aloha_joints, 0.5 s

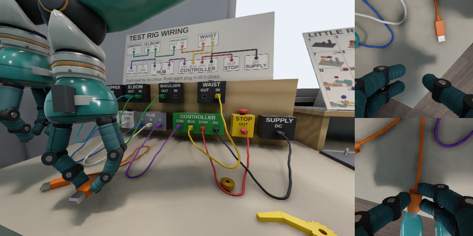R joints 140 16 -101 91 121 -66 172, 354 134 46, -11 -4 -99, 16 -99 3, 8, tips 0 -12 144, 12 12 146, -12 13 147. L joints 107 90 -73 125 98 -91 75, 421 289 103, 1 10 -99, -97 -25 -3, 21, tips 0 19 145, 12 -18 146, -12 -19 146. Torso joints 384. Base. Head 0 9. Camera 189 0 166, 99 0 -16, 0 -100 0
[1.874, 1.573, -1.270, 2.188, 1.716, -1.582, 1.309, 0.16, 0.000, 0.019, 0.145, 0.012, -0.018, 0.146, -0.012, -0.019, 0.146, 2.441, 0.287, -1.769, 1.586, 2.104, -1.148, 3.010, 0.06, 0.000, -0.012, 0.144, 0.012, 0.012, 0.146, -0.012, 0.013, 0.147, 0.384, 0.000, 0.000, 0.000, 0.001, 0.161]

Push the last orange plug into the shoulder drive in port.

[1.941, 1.387, -1.262, 2.255, 1.747, -1.626, 1.570, 0.16, 0.000, 0.019, 0.145, 0.012, -0.019, 0.147, -0.012, -0.019, 0.147, 2.608, 0.474, -1.923, 1.876, 2.214, -0.963, 3.007, 0.00, 0.000, 0.006, 0.135, 0.012, -0.003, 0.140, -0.012, -0.003, 0.140, 0.384, 0.000, 0.000, 0.000, 0.001, 0.161]
